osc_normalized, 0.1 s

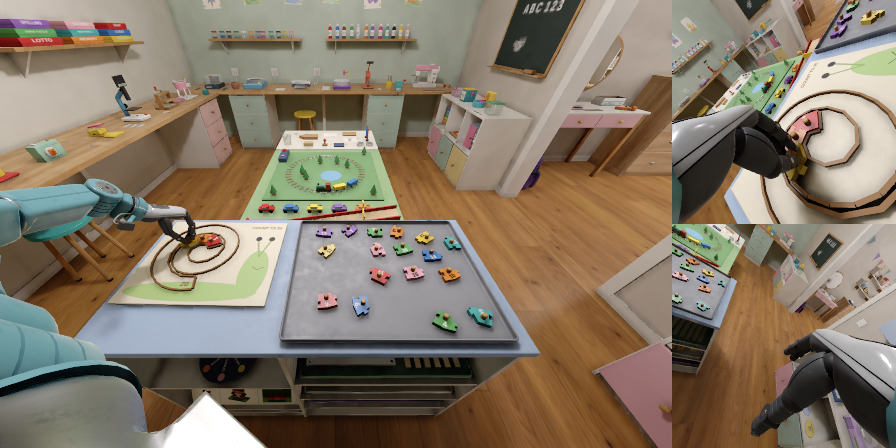R 311 -481 352, 0 0 -100, 100 0 0, 96, tips 15 -12 123, 21 106 124, 4 106 125. L 383 689 43, 0 -10 -99, -100 6 0, 2, tips 16 -37 124, 24 -57 125, 6 -51 125. Base. Head 29 41. Camera 176 42 527, 66 37 -65, 49 -87 0

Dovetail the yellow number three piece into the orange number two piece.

[0.000, 0.000, 0.000, 0.000, 0.000, 0.000, -1.00, 0.000, 0.000, 0.000, 0.000, 0.000, 0.000, 0.000, 0.000, 0.000, 0.003, -0.003, -0.005, 0.027, 0.000, 0.000, 1.00, 0.000, 0.000, 0.000, 0.000, 0.000, 0.000, -0.002, -0.007, 0.006, 0.000, 0.000, 0.000, 0.000, 0.000]
